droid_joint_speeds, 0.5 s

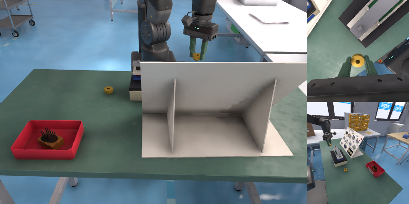R joints -28 14 97 1 68 -108, 420 121 135, 0 1 -100, -70 -72 -1, 32. Torso joints 328. Base. Camera 1194 -120 485, -81 8 -58, 9 100 1

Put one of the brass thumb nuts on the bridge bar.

[0.35, 0.08, -0.22, 0.00, 0.14, -1.57, 0.80, 0.000, 0.000, 0.000, 0.000]
